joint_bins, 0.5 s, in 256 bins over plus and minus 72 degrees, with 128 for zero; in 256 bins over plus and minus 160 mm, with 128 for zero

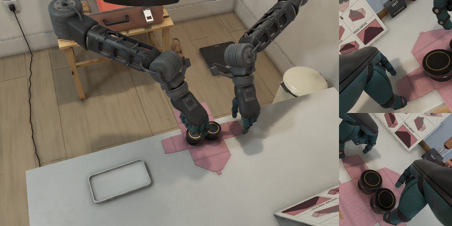R joints 90 -3 -93 59 78 -52 22, 616 184 908, 0 0 -100, 71 71 0, 40, tips 15 9 124, 15 84 125, 6 44 74, -10 40 66. L joints 94 67 -103 111 52 -66 73, 572 339 873, 1 0 -100, -95 -32 -1, 34, tips 15 -13 125, 15 -81 125, 6 -43 74, -10 -40 66. Torso joints 247. Base. Camera 1182 97 1723, -61 1 -80, 0 100 1

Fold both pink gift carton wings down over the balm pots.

130 141 119 145 103 116 186 87 128 132 128 128 123 128 128 128 128 128 128 128 128 128 128 128 128 128 128 90 128 128 128 128 128 128 128 128 128 128 128 128 128 128 128 128
